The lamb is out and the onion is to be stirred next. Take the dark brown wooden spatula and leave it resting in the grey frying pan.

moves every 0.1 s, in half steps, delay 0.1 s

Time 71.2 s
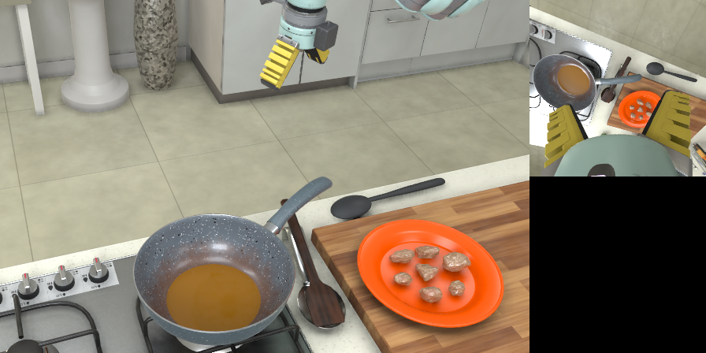C538 R521626479496600504562500579087e562582473

hold
R500504500
R500512500e500512500
R500524500e500524500
R500534500e500534500
R500544500e502540500
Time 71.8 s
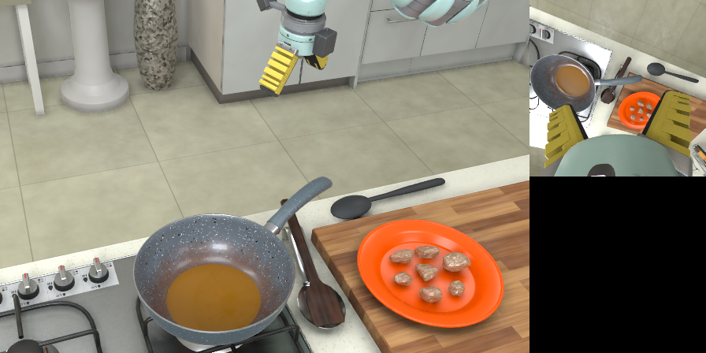C538 R521630479496600504562499579087e562585473

R500550500e502546502
R500542500e500540500
R500540500e500540500
R500544500e500544500
R500546502e500546500
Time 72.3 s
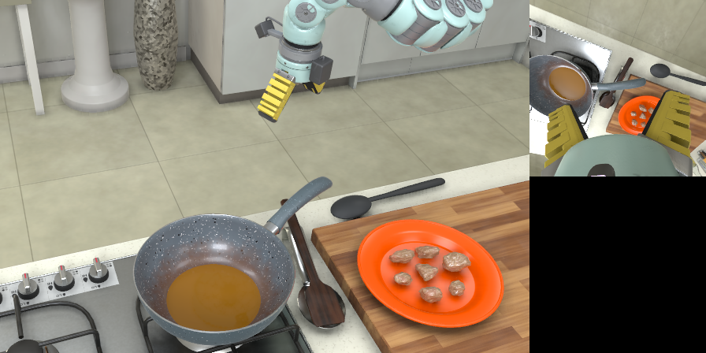C538 R521642479497600503562499579087e562596473

R498546500e500548500
R498546500e500546500
R500544500e500544500
R500542500e500542500
R500540500e500542500
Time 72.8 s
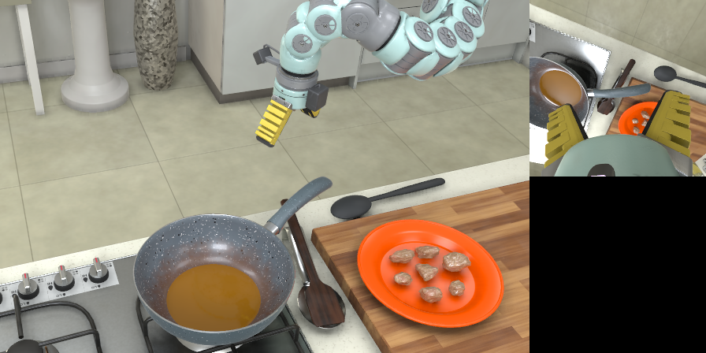C538 R521655479496600504562499579087e562608473

R500538500e500540500
R500538500e500538500
R500538498e500538500
R500534500e500536500
R500534500e500534500
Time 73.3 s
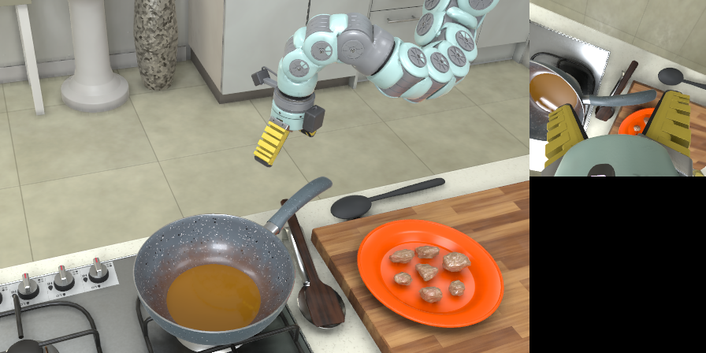C538 R521666479496600504562500579087e562621473

R500534500e500534498
R500530500e499534496
R500520500e499524496
hold
hold
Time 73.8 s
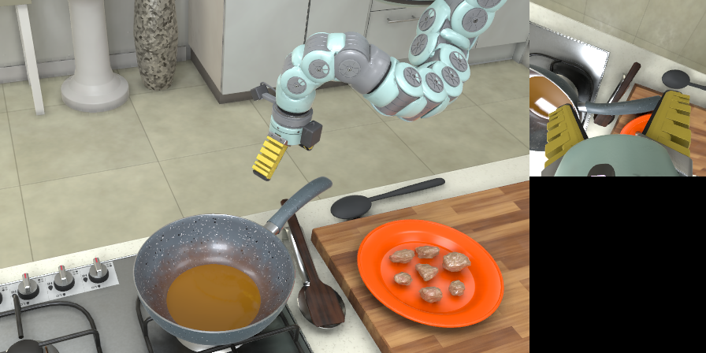C538 R521672479496600503562500578087e562627473

hold
hold
hold
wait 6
R503498495505500503460
R506496491510502508460
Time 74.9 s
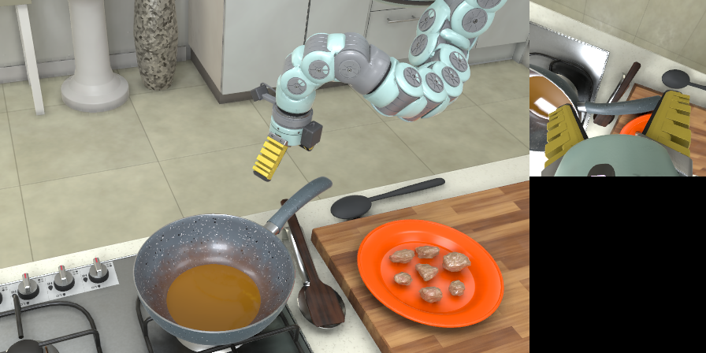C538 R521672479496600504562499579087e562627473

R511492484515502514460
R516488477520502519460e551512468
R522486463523506524460e562512462
R530490452523508526460e570512463
R540506440521512527500
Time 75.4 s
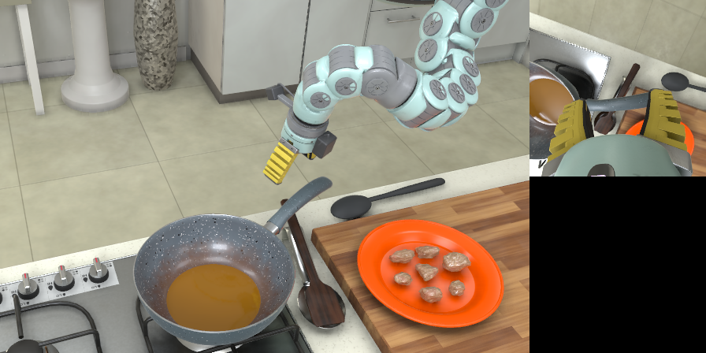C538 R524669474483597518565497576066e573629466

R546518431519516527500
R552536428513522526500
R552548429507526527500
R544558441498528525500
R534562453492528522500
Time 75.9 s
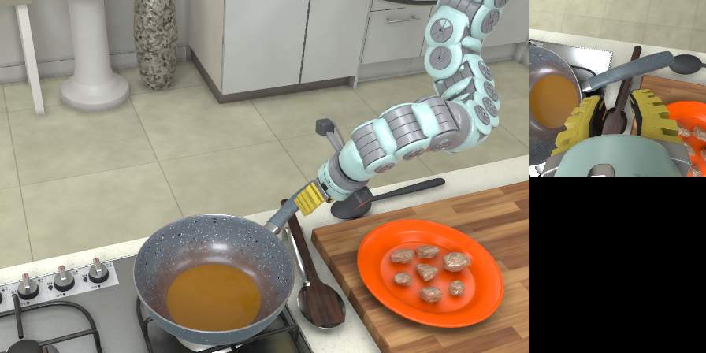C538 R538677454464585538578505563035e590637459

R523564467485530517500
R514562475480530514500
R507556482479528510500
R502548487481526506500
R502536491484520503500
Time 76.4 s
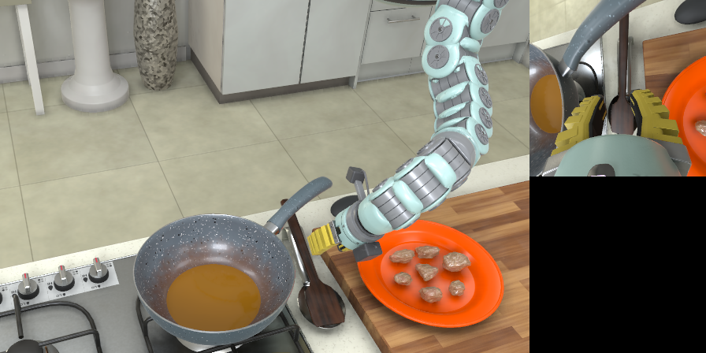C538 R542693447462585537589523539035e587644459

R503524495488514502500
hold
R500504500498502500500
hold
hold
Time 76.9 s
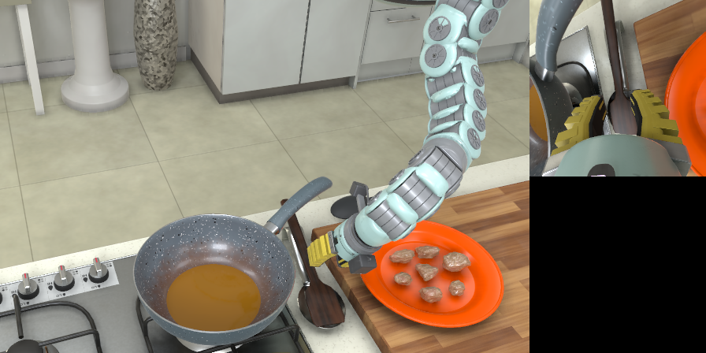C538 R543697446464587534592527529035e587645460

R495512505
R490526512
R483542519
R480550522498500498500
R481546518498500498500
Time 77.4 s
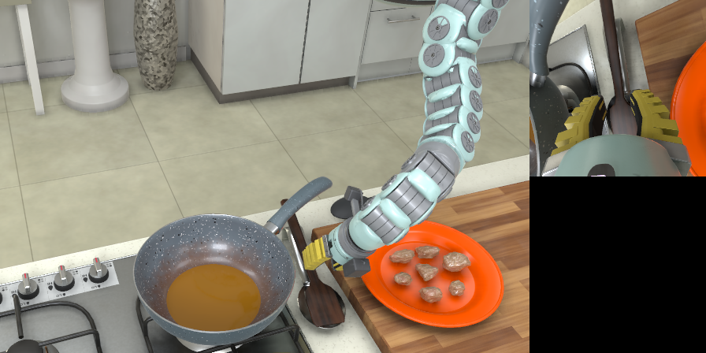C538 R540704449464587534592527529035e583649462

R484538515
R490528510
R491522508
R495512505
R498504502
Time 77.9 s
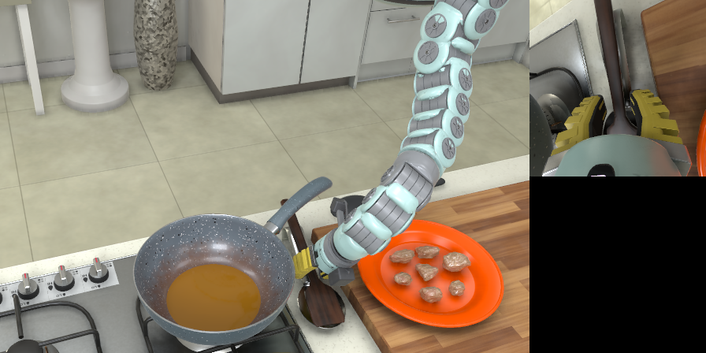C538 R537712452464587534592527529035e579651464

hold
R500500500500500500473
hold
hold
hold
hold
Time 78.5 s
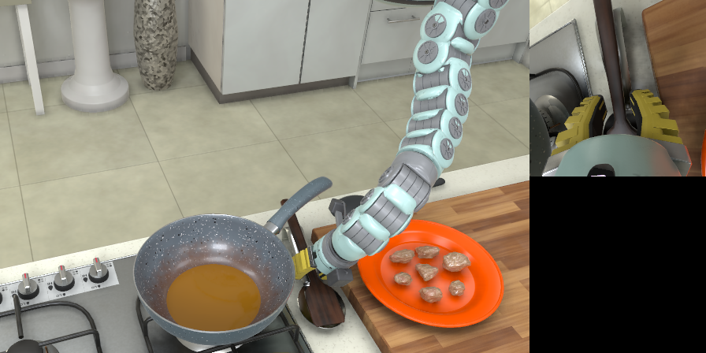C538 R537713452464587534592527529033e579651465

hold
hold
hold
R500502500
hold
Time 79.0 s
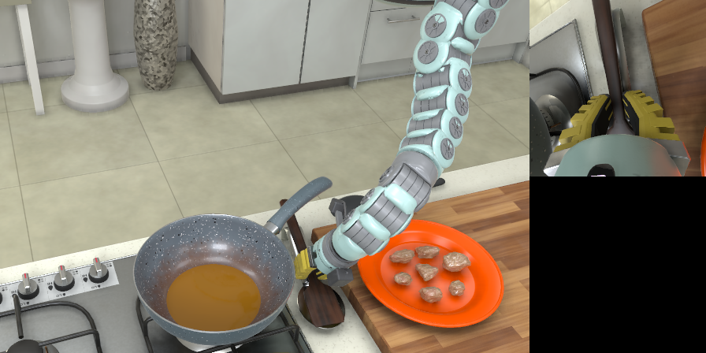C538 R536712452464587534592527529015e579651465

R500502500500500500495
hold
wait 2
R500502500500500500504
hold
R500502500500498500504
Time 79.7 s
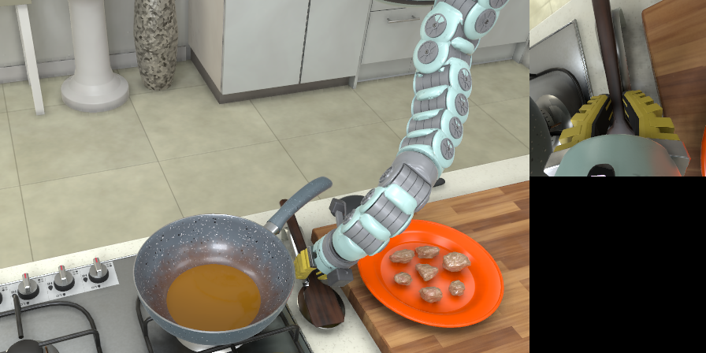C538 R537712452464587534592527529014e579651465

hold
hold
R502490498496502503500
R504478497495506505500
R512464500493512507500
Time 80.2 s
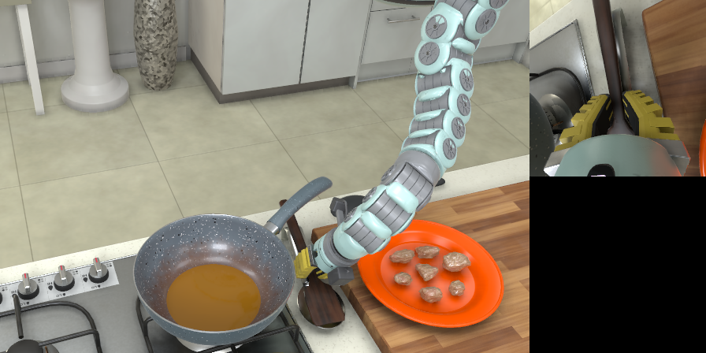C538 R537711452463587532592528528014e580651465

R518452501490516510500
R539446501486520513500
R556446504484524511500
R564446507484524511500
R561448509488520512500
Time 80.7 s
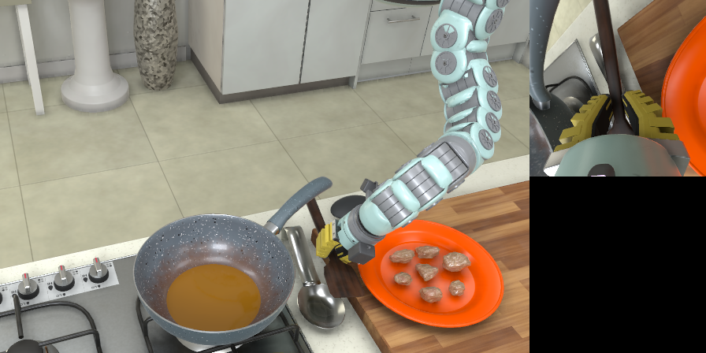C538 R547698452461588528592538508014e595649466

R544444508494512513500
R523442506501506514500
R509450502504502511500
R500462500504500509500
R498480498
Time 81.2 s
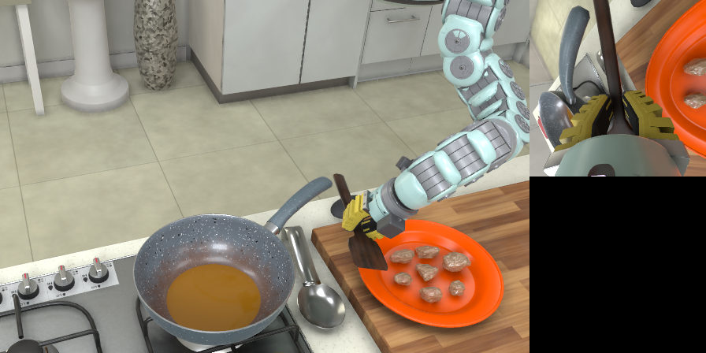C538 R555684454454584528588548499014e609643467

hold
hold
hold
R506484501505500503500
R511466504509498506500
R502456500512492510500
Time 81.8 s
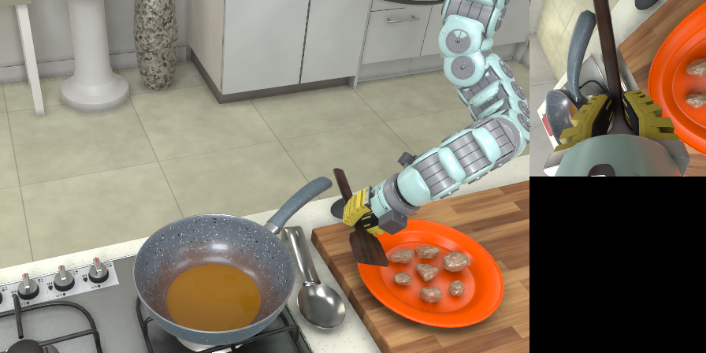C538 R555682454452583530587550501014e610642466

R481458495511486514500
R453470486507476515500
R431486480502468512500
R421496480500464510500
R421502480498462509500
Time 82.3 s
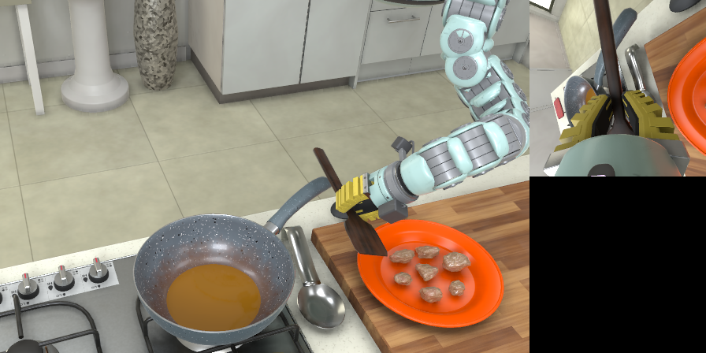C538 R547673452439575526579558519014e609641465

R427506481495460507500
R434508482493460505500
R438508483489462506500
R438506485489462508500e466506514
R438500483494462509500e462510513
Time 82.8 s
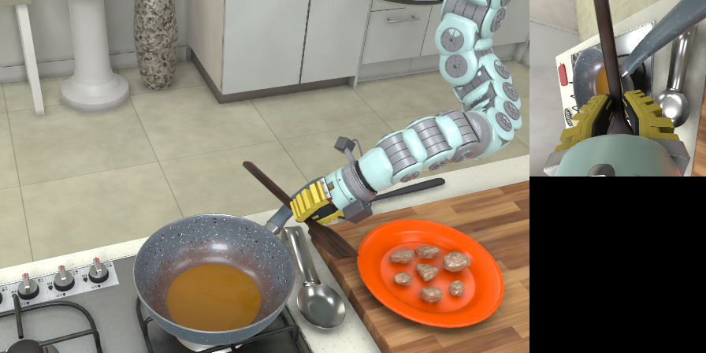C538 R528674447430571499565564541014e601642467

R438498481496464513500e457510510
R437498477501464514500
R438500475504462511500
R436500473508462509500
R434498473509462506500
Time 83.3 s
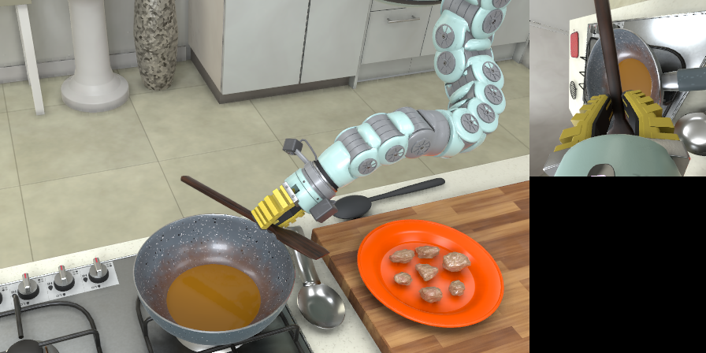C538 R511675441427564475541570559014e588645470

R433498476511462506500
R436502475513462506500
R442508474516466507500
R452520470520470509500
R466536468525472512500
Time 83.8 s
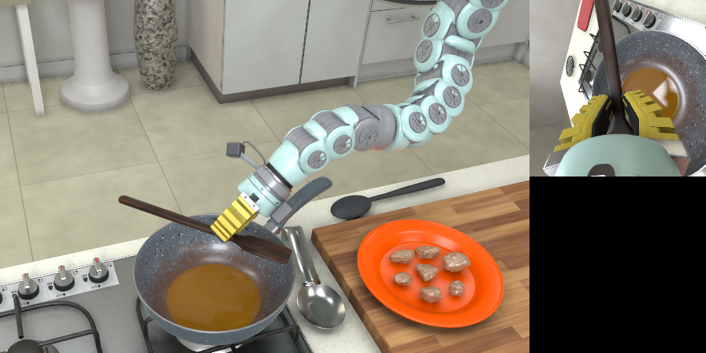C538 R494675434434564460513563577014e566645473

R474548470527476513500
R484558477527480515500
R487560486528482517500
R493554493523486516500
R493542497519490515500
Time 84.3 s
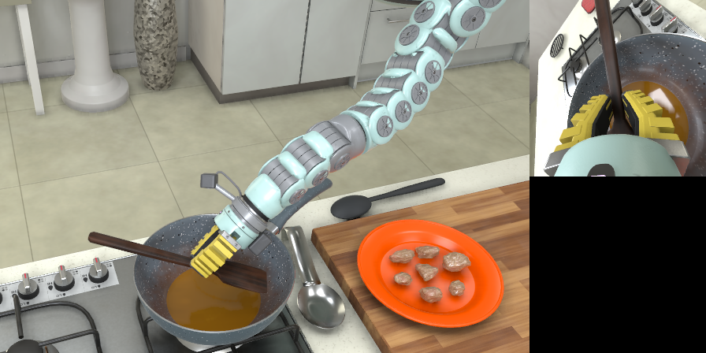C538 R487688427434565463489541591014e553646473

R498530498512492510500
R498516500507494507500
R498508502505498503500
hold
hold
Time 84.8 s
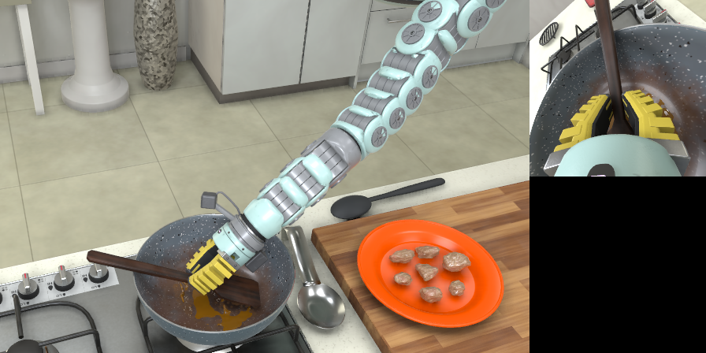C538 R486695427430563465480529593014e551647472

R500500500
hold
hold
hold
R500500500500500500523
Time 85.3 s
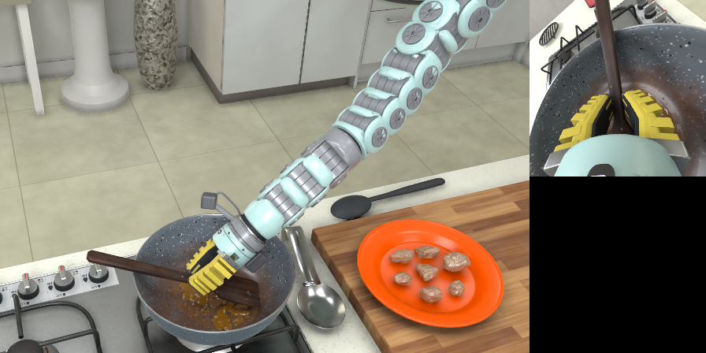C538 R486695427430563465480529593014e551647472

hold
hold
hold
hold
hold
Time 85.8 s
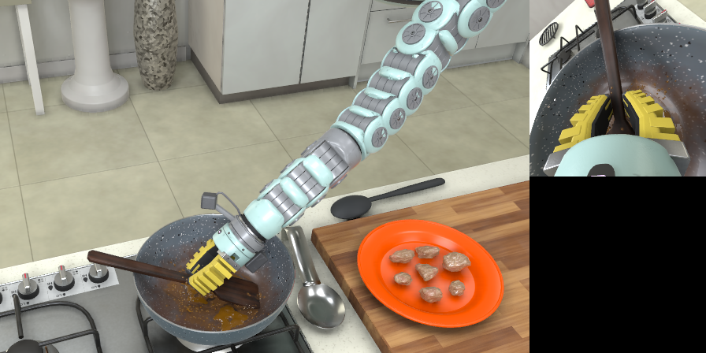C538 R486694427430563465480529593023e551647471

hold
hold
R504498501
R513488506
R522472510
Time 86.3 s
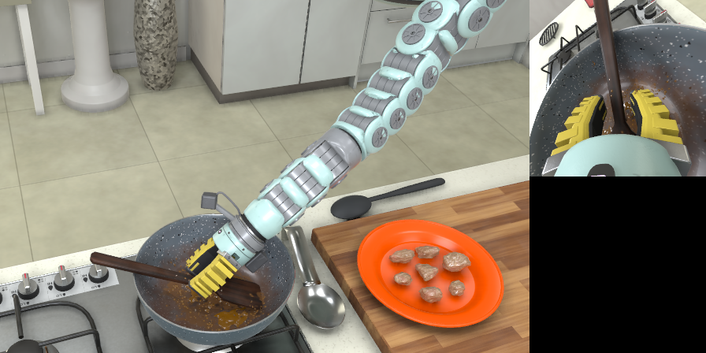C538 R487694427430563465480529593035e553648472

R531456513
R533440514
R529428515e556478486
R525426514e549466481
R516440511e534468484
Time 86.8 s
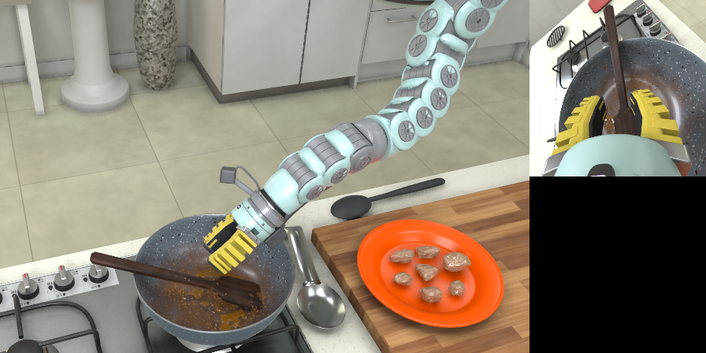C538 R494681431430563465480530593035e565647472

R511458506
R504478501
hold
hold
R500500500
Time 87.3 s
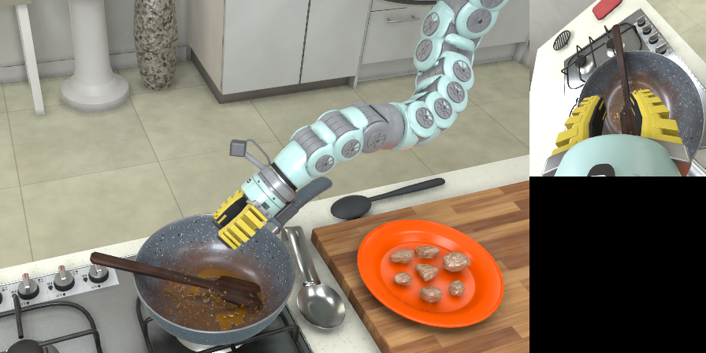C538 R497672432430563465480530593035e570642469

hold
hold
hold
hold
hold
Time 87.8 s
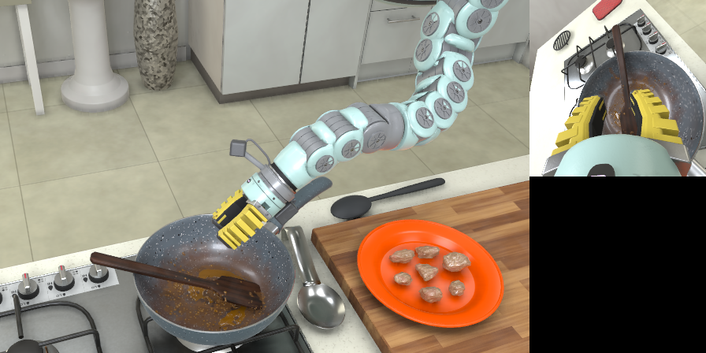C538 R497672432430563465480530593035e570642469

hold
hold
hold
hold
hold
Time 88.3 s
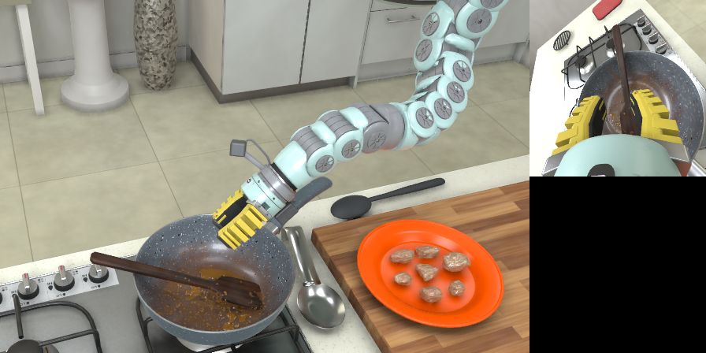C538 R497672432430563465480530593035e570642469

hold
hold
hold
hold
hold
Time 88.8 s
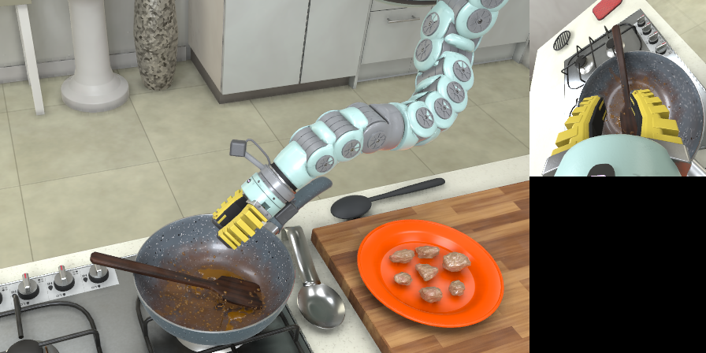C538 R497672432430563465480530593035e570642469

hold
hold
hold
hold
hold
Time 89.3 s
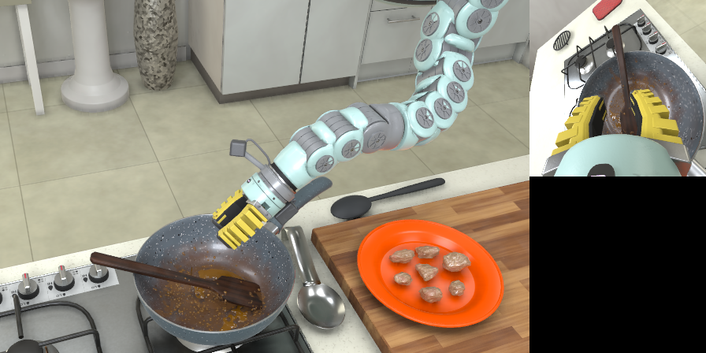C538 R497672432430563465480530593035e570642469

done
